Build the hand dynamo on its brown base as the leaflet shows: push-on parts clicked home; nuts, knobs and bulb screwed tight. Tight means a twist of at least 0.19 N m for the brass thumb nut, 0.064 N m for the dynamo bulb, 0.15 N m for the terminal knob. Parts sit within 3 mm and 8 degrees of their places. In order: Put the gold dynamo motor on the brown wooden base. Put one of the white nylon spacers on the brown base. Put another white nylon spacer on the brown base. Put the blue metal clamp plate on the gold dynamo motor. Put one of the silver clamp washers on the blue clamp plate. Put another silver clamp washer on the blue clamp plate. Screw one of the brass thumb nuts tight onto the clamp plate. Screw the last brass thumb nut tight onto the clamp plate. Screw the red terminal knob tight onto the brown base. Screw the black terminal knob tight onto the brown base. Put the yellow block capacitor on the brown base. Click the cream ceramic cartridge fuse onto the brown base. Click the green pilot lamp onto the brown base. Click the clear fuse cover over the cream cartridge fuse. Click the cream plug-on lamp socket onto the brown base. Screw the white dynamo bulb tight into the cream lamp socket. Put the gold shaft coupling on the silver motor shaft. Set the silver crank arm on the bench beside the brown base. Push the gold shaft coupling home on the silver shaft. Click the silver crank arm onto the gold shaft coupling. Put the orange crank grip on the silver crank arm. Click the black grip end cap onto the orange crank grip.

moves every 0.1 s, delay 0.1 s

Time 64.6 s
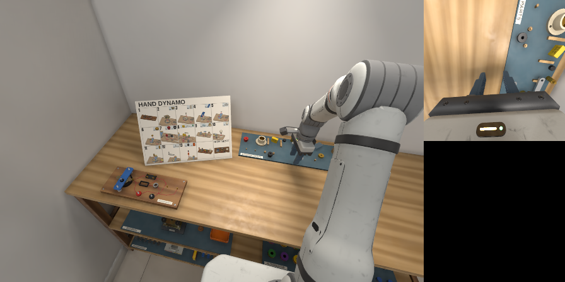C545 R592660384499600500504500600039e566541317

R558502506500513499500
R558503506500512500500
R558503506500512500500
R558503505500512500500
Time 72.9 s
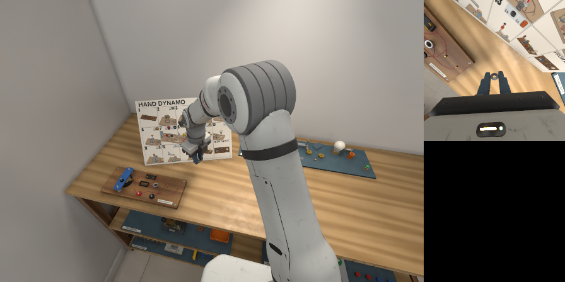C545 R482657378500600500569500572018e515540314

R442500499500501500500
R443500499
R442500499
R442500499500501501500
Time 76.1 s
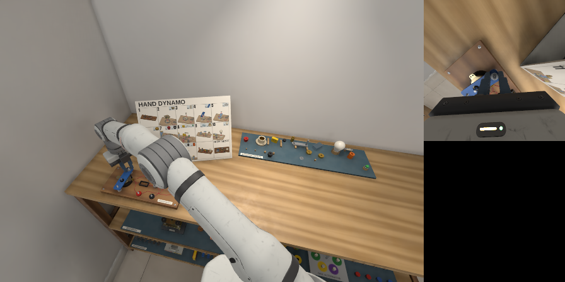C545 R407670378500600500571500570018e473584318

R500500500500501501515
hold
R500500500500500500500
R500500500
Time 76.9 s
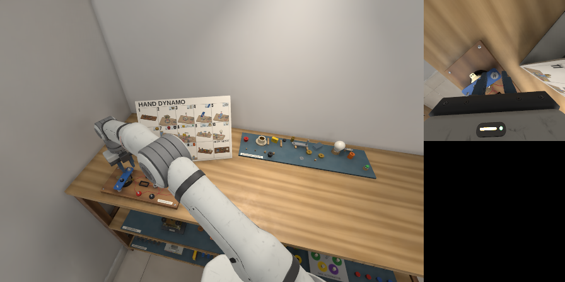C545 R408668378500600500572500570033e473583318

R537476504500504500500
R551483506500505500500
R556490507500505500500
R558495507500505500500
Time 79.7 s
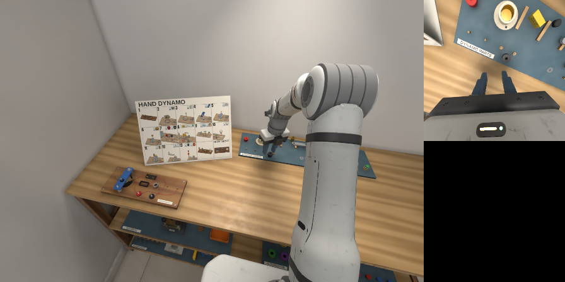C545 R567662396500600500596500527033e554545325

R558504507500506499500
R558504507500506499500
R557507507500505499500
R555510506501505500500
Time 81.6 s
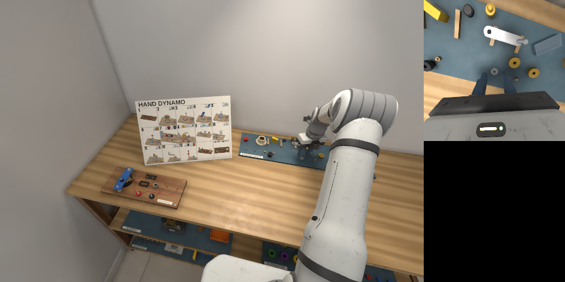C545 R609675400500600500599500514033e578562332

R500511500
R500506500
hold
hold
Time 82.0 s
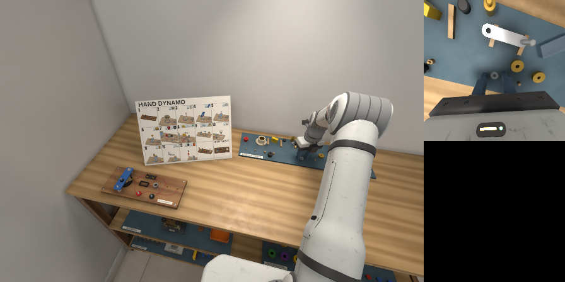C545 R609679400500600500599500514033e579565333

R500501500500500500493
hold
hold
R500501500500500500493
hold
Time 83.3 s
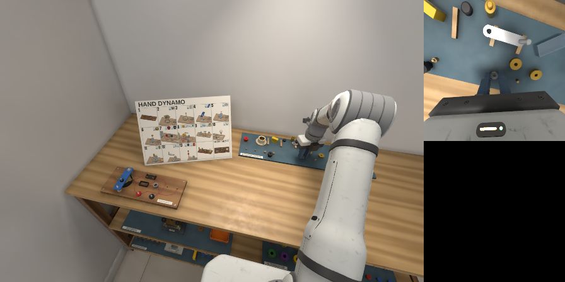C545 R608675400500600500599500514018e577562331

R452475489500494500500
R446484488499493500500
R443489488499492500500
R443492487500492501500
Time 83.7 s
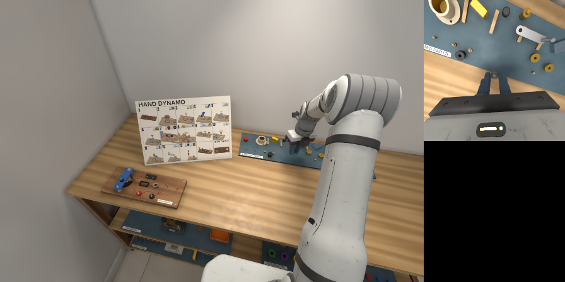C545 R591665396501600500598499522018e567550326

R442494487500492501500
R443495487500492501500
R442495488500492500500
R442496487500492500500
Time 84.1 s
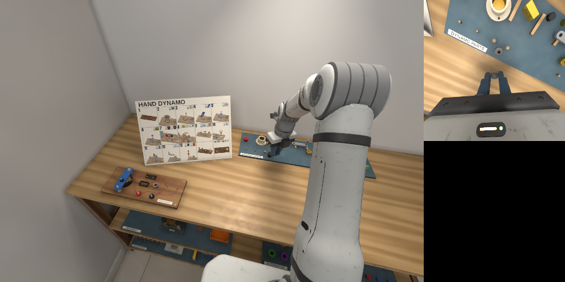C545 R567662391500600500594500533018e555543322

R442496487500492500500
R443497487500492501500
R443497487499492501500
R442497487499493501500
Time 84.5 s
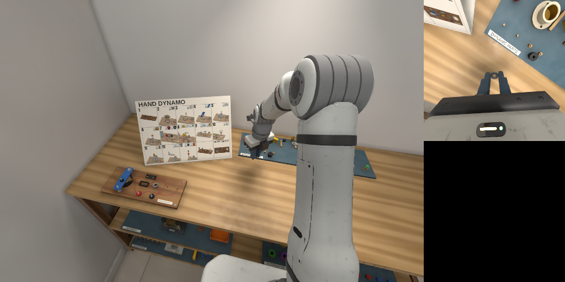C545 R544661386501600501590499543018e543538318

R442497488500493500500
R442497487500492500500
R442498487500492501500
R442498488500492501500
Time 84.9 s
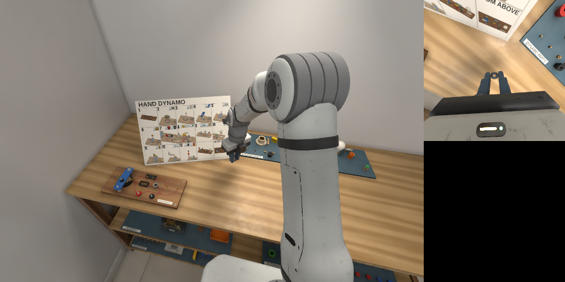C545 R520659381501600500585499553018e532537315

R443498488500492501500
R442497487500492500500
R442498487500492500500
R442498487500492500500
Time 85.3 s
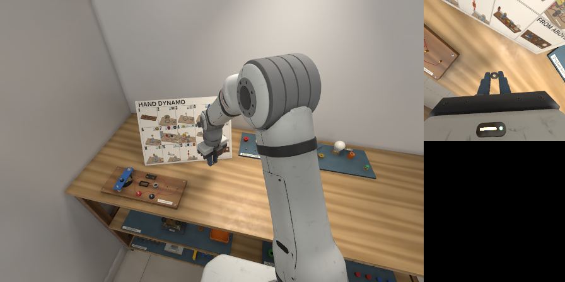C545 R497659376500600500579500562018e521537312

R443499487500492501500
R443498487500492501500
R442498487500492501500
R442499488500492500500
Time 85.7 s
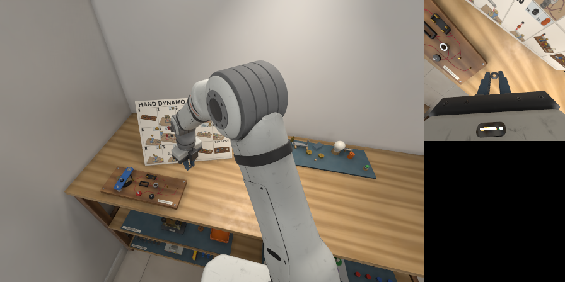C545 R473658371500600500571500570018e509539310

R442499487500492500500
R443499487500492501500
R443499487500492501500
R443500488500492500500
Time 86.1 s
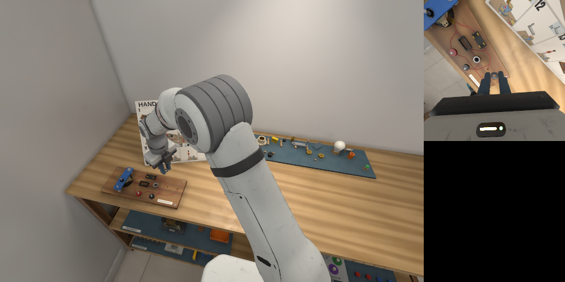C545 R450657366500600500563499578018e498544308

R442501487500492500500
R442502487500492501500
R442503487500493501500
R445506488500493500500
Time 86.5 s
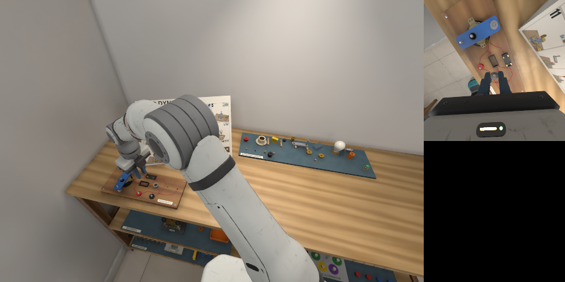C545 R426658360500600500553499585018e485552307

R448511489500493500500
R460515491500494501500
R475517495
R489514498500499501500
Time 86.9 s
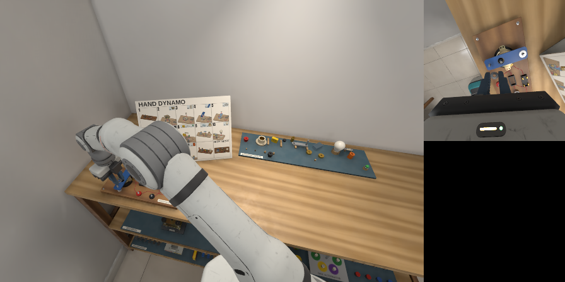C545 R406662356501600500545499589018e474565306

hold
hold
hold
R500500500
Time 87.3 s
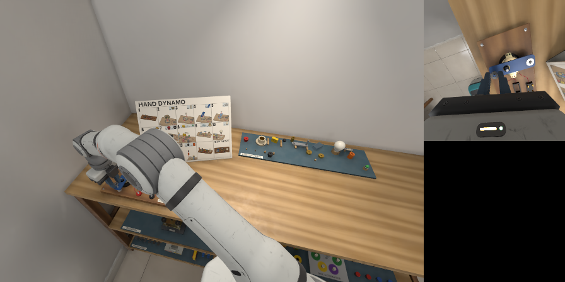C545 R403665356500600500544500590018e471568306

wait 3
R500502499
R500505499
R500506500
R500505500
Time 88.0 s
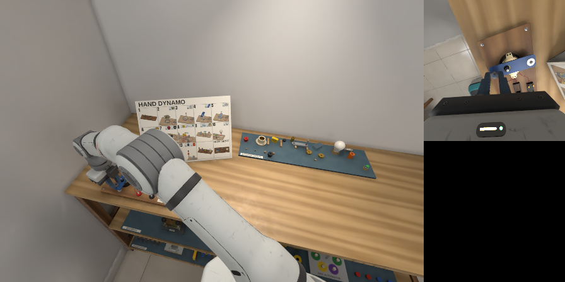C545 R403666355500600500544500590018e471569306

R500504500
R500505500
R500507500
R500508500
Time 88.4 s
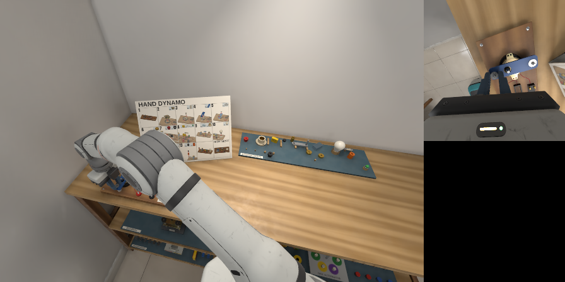C545 R403668355500600500544500590018e471570306

hold
hold
hold
R500501500
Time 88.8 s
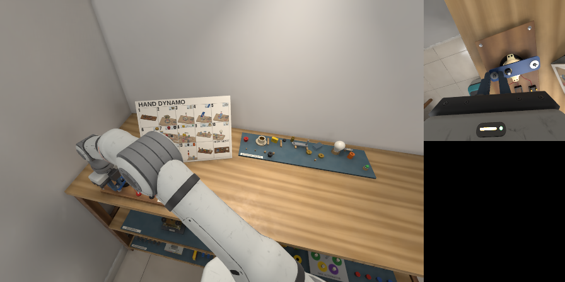C545 R403670355500600500544500590018e470571307

hold
hold
R500501500500500499511
hold
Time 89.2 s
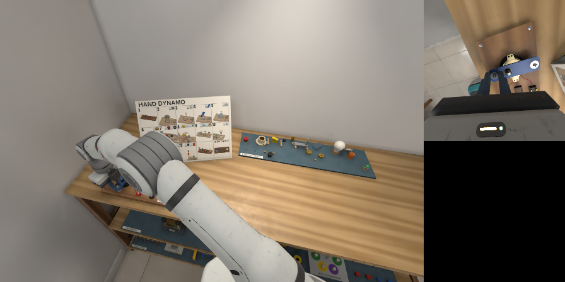C545 R403670355500600500544500590018e470571307

hold
hold
hold
R500495500
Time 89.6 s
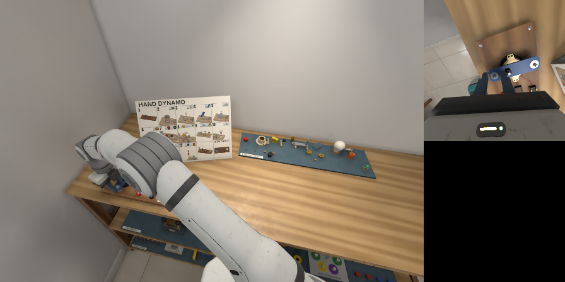C545 R403670355500600500544500590029e470571307

R500486500
R508474502500499500500
R521466504500498500500
R536468508500497500500
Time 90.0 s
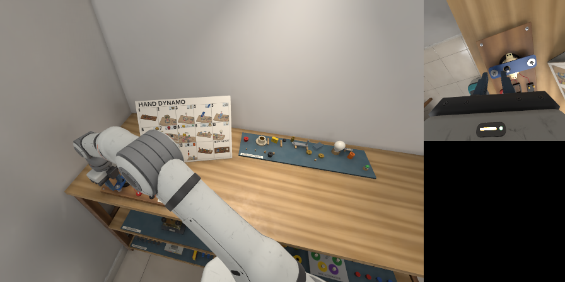C545 R404665355501600500544500590029e472568306

R548478510500496500500
R555488511500495500500
R557493512500494500500
R558496512500494500500
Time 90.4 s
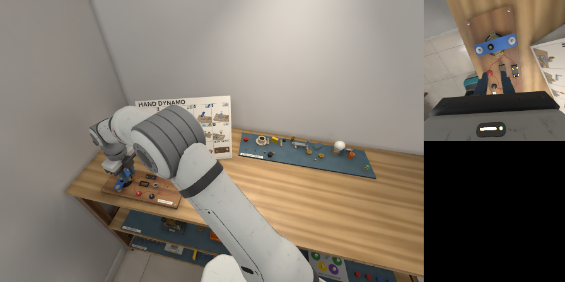C545 R421656359500600500539500592029e483554306

R558498512499495500500
R558499512500495500500
R557499512500495499500
R558500511500495499500
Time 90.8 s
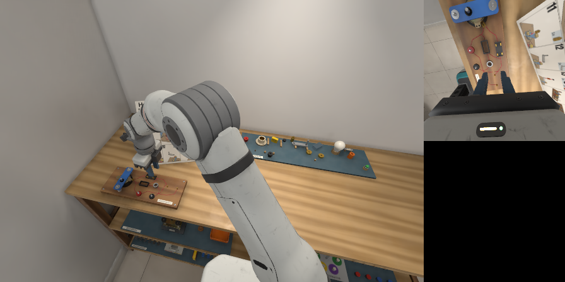C545 R445655364499600500532500595029e496544307

R558500511500495499500
R558501512500495500500
R557501512500495500500
R557502512500495499500
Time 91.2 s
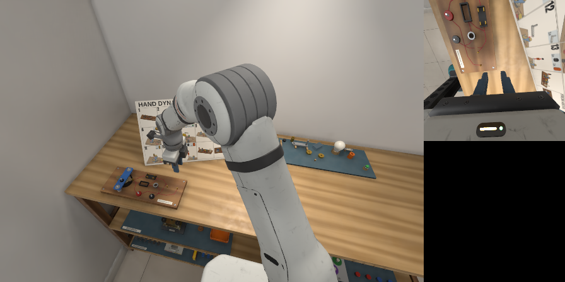C545 R468655369500600500525500597029e508539308

R558501512500495499500
R558501512500495500500
R558501512500495500500
R557502512500495499500
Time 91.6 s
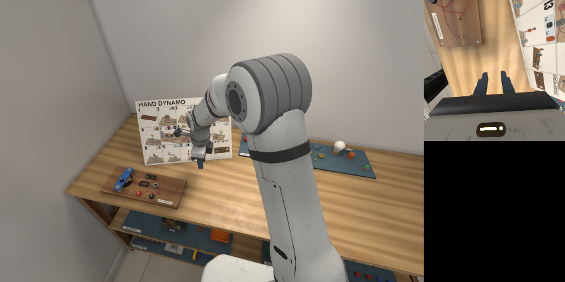C545 R492656373500600500518500598029e519536310

R557502511500495499500
R557502511500495500500
R558502512500495500500
R558502512500495499500
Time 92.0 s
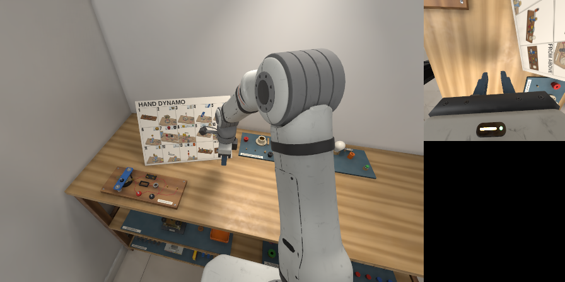C545 R515657378499600500511500599029e530535312

R558502512500495499500
R558502511500495500500
R558503511500495500500
R557503512501494499500
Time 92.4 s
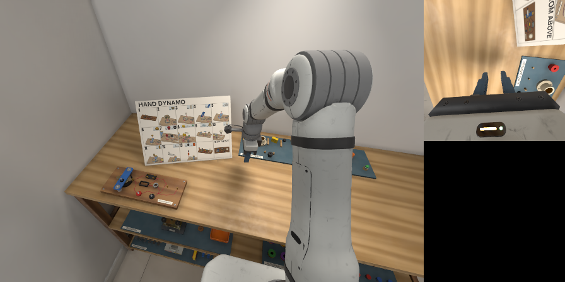C545 R539658383499600500504500600029e541536315

R557503512501494499500
R558502512500495499500
R558502512500495500500
R557503512500495500500
